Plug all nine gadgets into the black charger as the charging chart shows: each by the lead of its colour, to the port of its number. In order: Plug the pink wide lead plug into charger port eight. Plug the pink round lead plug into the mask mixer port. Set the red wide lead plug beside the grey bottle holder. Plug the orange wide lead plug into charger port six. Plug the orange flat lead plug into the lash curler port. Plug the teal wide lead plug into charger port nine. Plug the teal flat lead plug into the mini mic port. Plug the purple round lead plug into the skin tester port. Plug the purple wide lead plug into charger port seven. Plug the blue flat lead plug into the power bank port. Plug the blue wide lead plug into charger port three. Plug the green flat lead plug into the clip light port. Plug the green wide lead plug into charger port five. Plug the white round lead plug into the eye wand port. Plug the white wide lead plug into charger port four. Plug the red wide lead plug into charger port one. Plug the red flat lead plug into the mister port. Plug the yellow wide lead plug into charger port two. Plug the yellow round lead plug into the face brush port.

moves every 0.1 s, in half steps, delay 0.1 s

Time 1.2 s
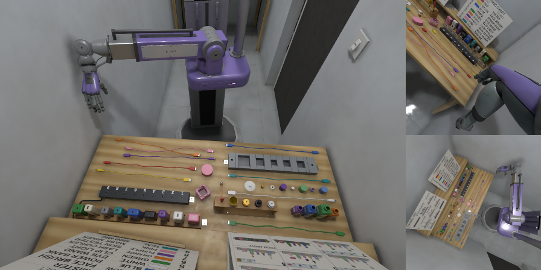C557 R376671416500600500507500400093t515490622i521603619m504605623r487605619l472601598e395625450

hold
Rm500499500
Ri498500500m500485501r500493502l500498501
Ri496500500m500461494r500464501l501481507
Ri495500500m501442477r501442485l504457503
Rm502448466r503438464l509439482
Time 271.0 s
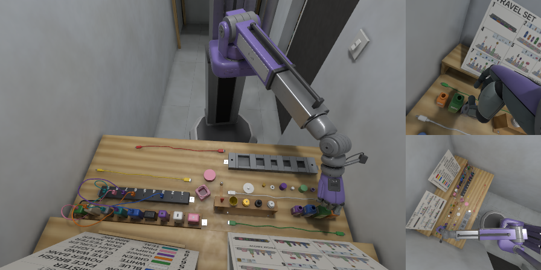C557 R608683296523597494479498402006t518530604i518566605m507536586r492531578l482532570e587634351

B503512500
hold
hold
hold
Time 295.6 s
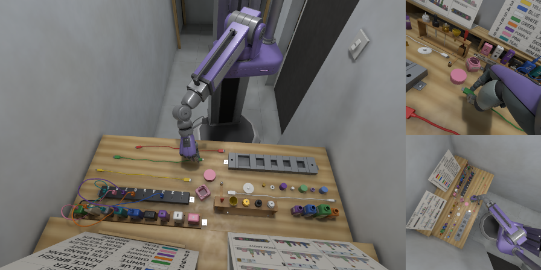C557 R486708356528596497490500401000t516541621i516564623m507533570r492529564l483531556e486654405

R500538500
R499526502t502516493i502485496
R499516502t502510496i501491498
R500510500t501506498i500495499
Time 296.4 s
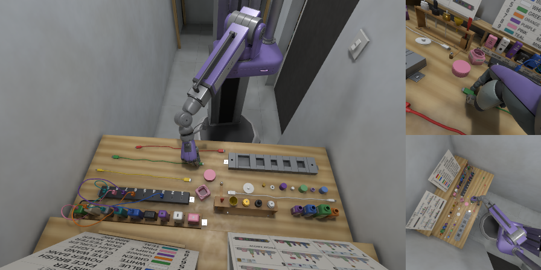C557 R487719356528596497489500401000t516540622i516566623m507533570r492529564l483531557e486663404

Rt500499499i500501500r500500499l500500499
Rt500497500i500503500l500500499
Rt500497500i500503500
Rt500497500i500502500m500500502r500500501l501500502
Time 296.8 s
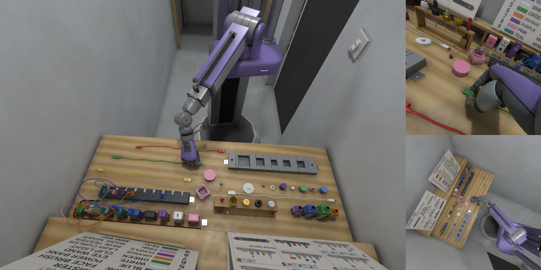C557 R487719356528596497489500401000t515538621i516568623m507533570r492529564l482531556e486663404

Rt500494500i499501500m500501507r500500503l500500508
Rt500493501m500501506r499501510l500500506
Ri499500500m499502510l500501509
R499498502t500496500i500499500m500501505r499501505l500501504
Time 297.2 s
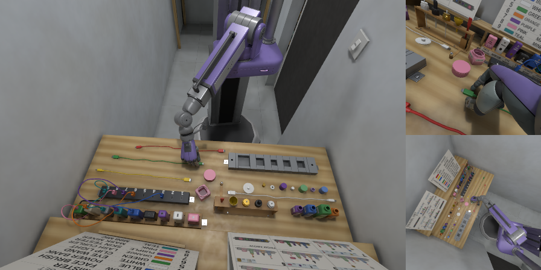C557 R487719356528596497489500401004t515532622i515569623m507533576r492529570l482531562e486663404

R499486502i500498500m500501503r500502505l500502507
R500472500i500498500m500501503r500501503l500500504
R502456501i500498500m499502507r500501503l500501504
R502450501
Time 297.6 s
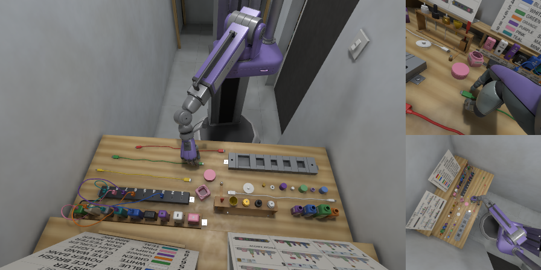C557 R487715356528596498489500401007t515529622i515567623m507535581r492531577l482532569e486660404

R500464500r500500501l500501502
hold
hold
hold
hold
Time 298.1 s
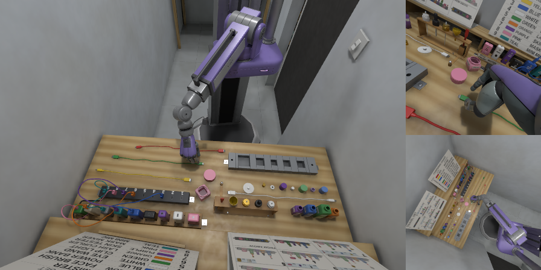C557 R487709356528596498489501401007t515529622i515567623m506536587r492531578l482532570e486655405

hold
R497500501
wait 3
Rt500499500i500502500
Rt499491502i499511500
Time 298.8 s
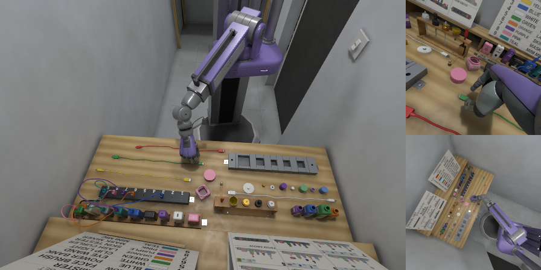C557 R486709356528596497489500401007t515529622i515567623m506536587r492531578l482532570e486655405

Rt499477503i499524499
Rt500471501i500531496
Rt501472499i501527495
Rt501480497
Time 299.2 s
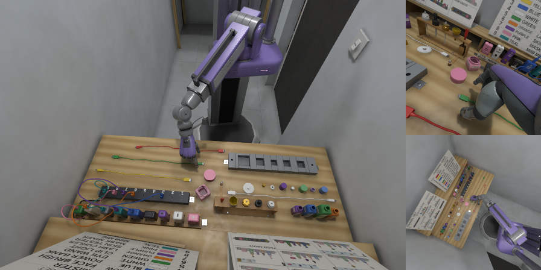C557 R486709356528596497489500401044t515505624i515593621m506536587r492531578l482532570e486655405

Rt500489498
hold
hold
R503504499t500504500i500497501
R503512499499498502500t500508500i500494502
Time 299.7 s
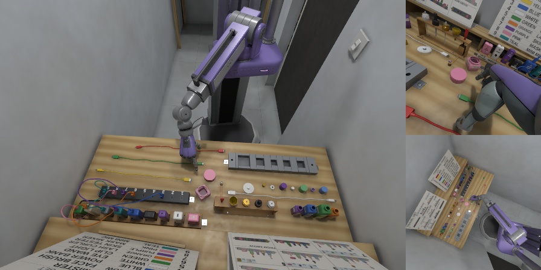C557 R486709356528596497489500401064t515490622i516604618m506536587r492531578l482532570e486655405

R503520499499494504500t500510500i500491503
R503524499499490504500t500510499i500492502
R503526499499490504500t500510495i499492501
R502526501501492504500t500511489i499491495
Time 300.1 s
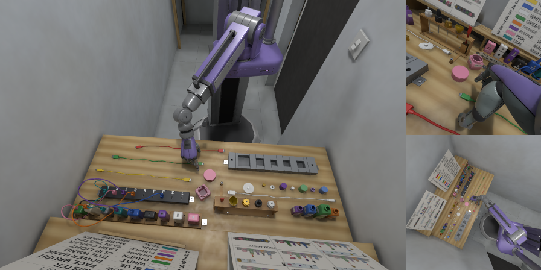C557 R487713356526596498492500400052t515499622i516597621m506536587r492531578l482532570e486658404

R500520500t500510487i499490489
R500512500t501510489i501489485
R499506502t501509493i502490488
Rt501510495i502490493
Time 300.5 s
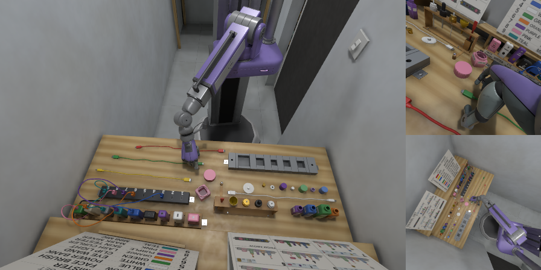C557 R487718356524597499497500400030t516514609i515583612m506536587r492531578l482532570e486662403

Rt501510497i501490498
Rt501504498i501494499
Rt501504499i501495500
Ri501496500
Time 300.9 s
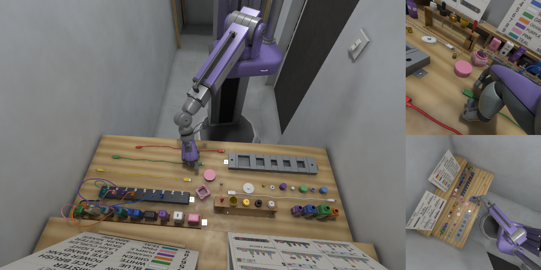C557 R487718356524597499497500400014t517525604i517571605m506536587r492531578l482532570e486662403

Rt500503500
hold
Rt500501500i500497499m500500499r500500499l501500500
R501502498t500499500i500499500m501500500
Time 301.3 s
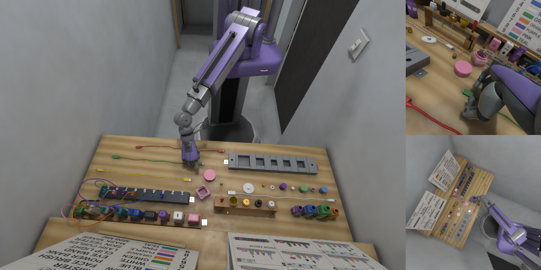C557 R487718356524597499497500400009t517528604i518568606m506536587r492531578l482532570e486662403

R501510492500498500500t500499499i500498499
R499520489500496500500t500501500i499501500
R500522494
R501520498i500501500m499500500
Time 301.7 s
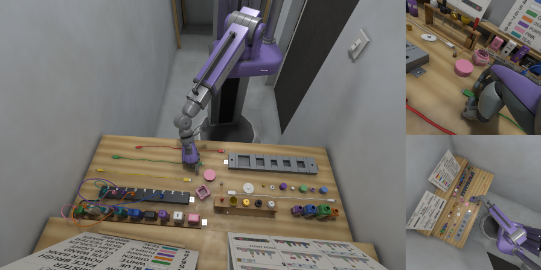C557 R487721354524597500499500400008t517528604i518567605m507536587r492531578l482532570e485664401

R500516500
R500510500
R499504502
hold
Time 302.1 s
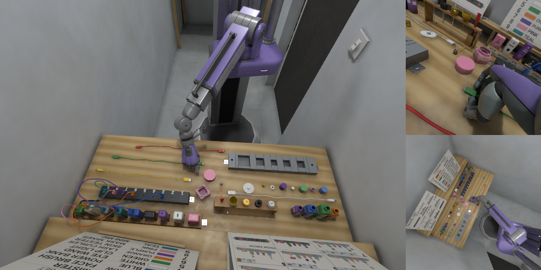C557 R487724354524597500499500400008t517529604i518567605m506536587r492531578l482532570e485667401

Rt500504500i500496500
hold
Rt500504500i500496500
Ri501496500
Ri501496500
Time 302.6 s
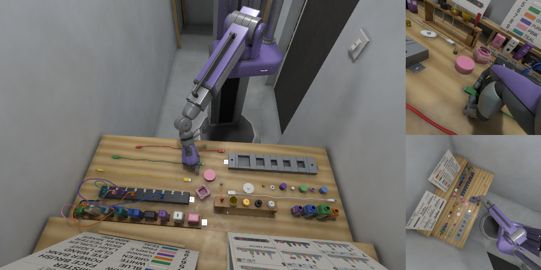C557 R487724354524597500499500400003t518532604i518564604m506536587r492531578l482532570e485667401

Rt500502501i501496500
Rt500503500i500496499
Ri499500500
Rt500501499i500498498m500500499
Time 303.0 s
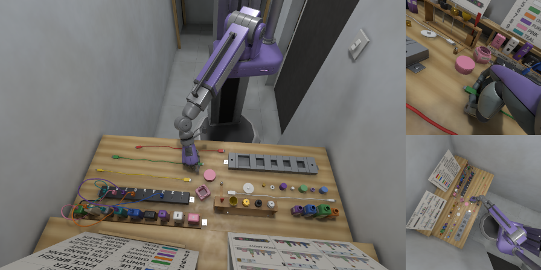C557 R487724354524597500499500400000t518534604i519560604m506536587r492531578l482532570e485667401

Rt500503498i501496497m501498496r500499496l501499497
Ri501495497l502499496
Rt500503499i501495498m500498496r500499496
Rt500502500i501496499m500498496r500499496l502499496
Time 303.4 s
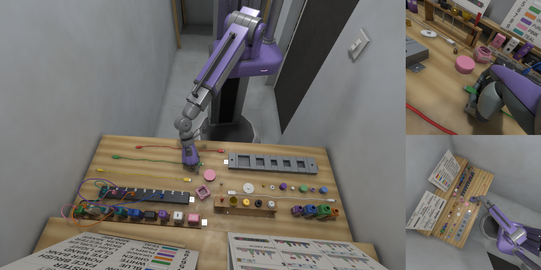C557 R487725354524597500499500400000t518535603i519560603m507535584r492531575l482531568e485667401

Rt500502499m500498496r500499496l501499496
Rt500503499i501495498m500499496r500499496l501499496
R501492498t500506497i501491495m500499496r500499496
R501478498t500508495i501489493m500499496r500499496l501500498
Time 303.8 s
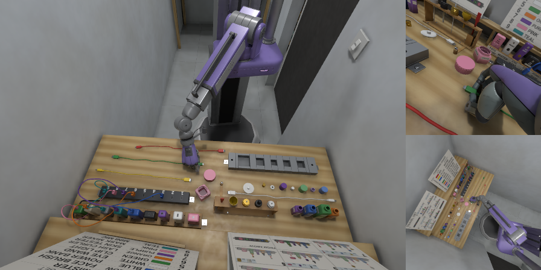C557 R487724354524597500499500400000t518535603i519560604m507533580r492530572l483530563e485667401

R499458497t500506496i501491495m500499496r500499496l501500498
R496442494t500503498i501495498m500499496r500499496l500500498
R491426491500500506500i501496498m500500497r500499496
R485414487499500515500m500500497l500501499
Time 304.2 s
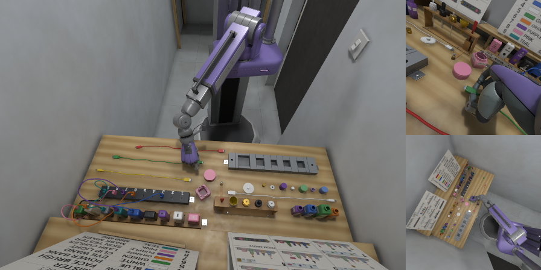C557 R486716353524597500499500400000t518536604i519559604m507532574r492528568l484530560e485660401

R480400483501502528500i501495497r500500497l501501499
R477388482503504541500t500504497i501493496m500501498
R475382479503504554500t500505497i501492496m500501498l500501499
R474382477503504560500t501506496i502491495r499501498
